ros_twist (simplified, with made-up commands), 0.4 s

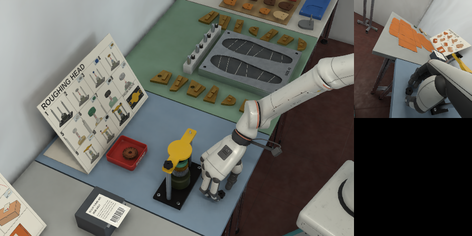R 424 255 32, -1 0 -100, 19 98 0, 34, tips 21 39 176, 34 94 178, 9 94 178, -14 57 94, -30 55 85. Base. Camera -92 1006 1350, 47 -49 -73, -72 -69 0

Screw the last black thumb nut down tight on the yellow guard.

twist: {linear: {x: 0.000, y: 0.001, z: -0.025}, angular: {x: 0.01, y: -0.01, z: 0.00}}
gripper: {position: 0.018}
thumb: {thumb_x: -0.001, thumb_y: 0.023, thumb_z: 0.000}
index: {index_x: 0.000, index_y: -0.026, index_z: 0.000}
middle: {middle_x: 0.000, middle_y: -0.026, middle_z: 0.000}
ring: {ring_x: 0.000, ring_y: 0.000, ring_z: 0.000}
little: {little_x: 0.000, little_y: 0.000, little_z: 0.000}
cmd_vel: {linear: {x: 0.000, y: 0.000}, angular: {z: 0.000}}
